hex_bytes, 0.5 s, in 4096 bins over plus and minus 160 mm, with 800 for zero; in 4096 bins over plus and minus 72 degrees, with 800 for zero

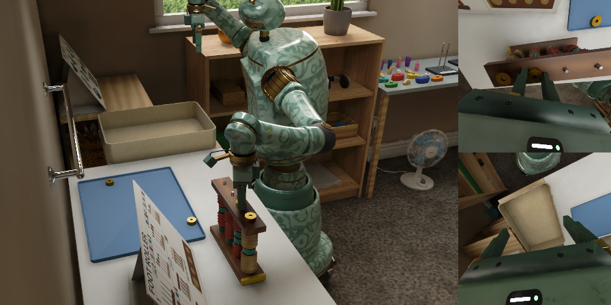R -118 522 1848, -1 100 0, 16 1 -99, 110. L 38 729 1091, 0 100 0, -2 0 100, 28. Base. Camera 933, 0 47 88, 100 -1 0

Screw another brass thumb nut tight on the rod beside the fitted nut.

8008008008008008000008048048028008008059D8800800800
